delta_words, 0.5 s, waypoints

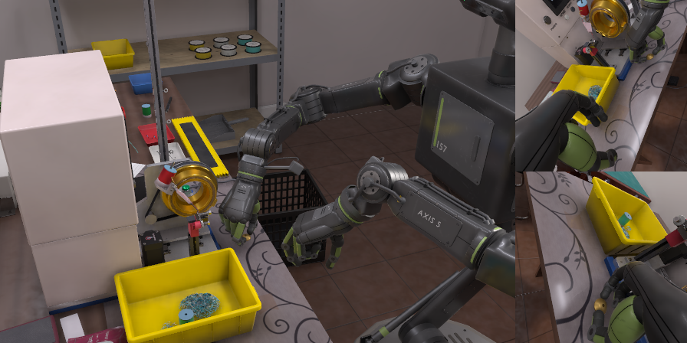R -30 793 1014, 1 100 2, -44 2 -90, 9, tips 18 29 106, 18 63 108, 6 44 66, -10 42 59, -22 41 53. L 103 669 795, 1 100 0, 96 0 -27, 42, tips 15 -19 125, 24 -76 126, 6 -76 126, -10 -40 66, -21 -39 60. Camera 811, 0 52 86, 100 0 0

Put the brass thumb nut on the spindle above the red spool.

R right 8 up 49 away 2 tipnear 2 cw 9 tipleft 1 close 2t500501499i501496498m500500501r500500501l500500501 L right 0 close 1t500500500i500500500m500500500r500500499l500500500
